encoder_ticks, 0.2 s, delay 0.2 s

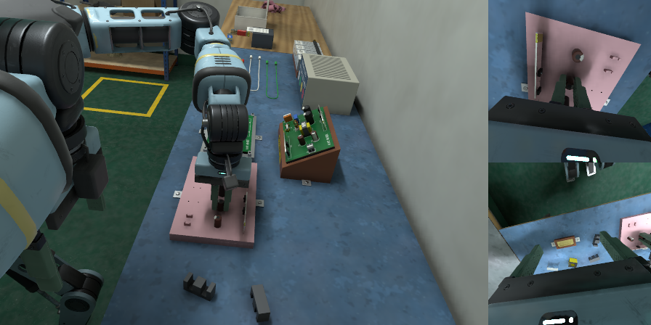R joints 125 47 -69 137 -67 103 -86, 317 -181 221, 0 0 -100, 0 100 0, 110. L joints 121 30 -108 106 -92 74 -14, 468 116 18, 0 0 -100, -100 1 0, 15. Torso joints 393. Base. Camera 499 -446 545, 2 81 -59, 99 5 9
3472,2588,1259,3612,1286,3225,1066,110,3426,2390,823,3257,1006,2891,1885,15,393,0,0,2048

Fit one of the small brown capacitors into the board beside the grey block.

3473,2588,1259,3612,1286,3225,1066,110,3457,2412,846,3275,1038,2922,1900,10,393,0,0,2048
